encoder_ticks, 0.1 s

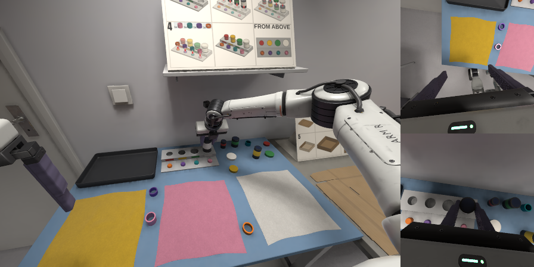R joints 106 39 -121 79 -101 55 61, 669 -316 73, 48 -13 -87, -26 -96 0, 44. L joints 123 45 -98 107 -63 98 -117, 398 189 240, 0 0 -100, 0 -100 0, 128. Torso joints 299. Base. Head -25 32. Camera 151 -38 490, 77 -36 -53, -42 -91 0
3252,2496,671,2944,903,2674,2744,44,3445,2556,938,3270,1330,3162,719,128,299,0,0,2048,1765,2412

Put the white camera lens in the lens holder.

3248,2496,670,2945,899,2671,2748,34,3446,2557,938,3271,1330,3162,720,128,299,0,0,2048,1767,2414
